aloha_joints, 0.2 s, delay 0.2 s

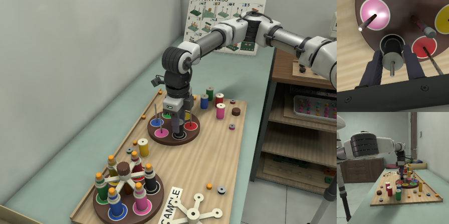R joints 34 96 -89 109 -84 89 -104, 682 171 68, 0 0 -100, 0 -100 0, 33. Torso joints 523. Base. Camera 406 742 576, 39 -71 -58, -89 -45 -5
[0.587, 1.676, -1.549, 1.905, -1.466, 1.557, -1.822, 0.30, 0.523, 0.000, 0.000, 0.000]

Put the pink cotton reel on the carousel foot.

[0.588, 1.687, -1.535, 1.903, -1.452, 1.567, -1.824, 0.38, 0.523, 0.000, 0.000, 0.000]
